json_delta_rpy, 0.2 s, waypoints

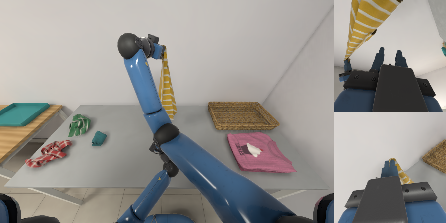R 705 27 1465, 89 -39 -23, -44 -87 -24, 2. L 532 55 1085, 94 32 12, -21 81 -55, 32. Base. Head 0 42. Camera 114 0 1601, 74 0 -67, 0 -100 0

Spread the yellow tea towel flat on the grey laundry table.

{"right": {"position": {"x": 0.9, "y": -0.8, "z": 0.2}, "rotation": {"roll": 0.1, "pitch": 0.0, "yaw": 0.1}, "grip": 0.00}, "left": {"position": {"x": 10.0, "y": -8.0, "z": 2.0}, "rotation": {"roll": 12.3, "pitch": 0.9, "yaw": 8.7}}, "base": {"forward": 0.2, "left": -0.1, "turn_left": 0.0}, "head": {"pan": 0.0, "tilt": 0.1}}
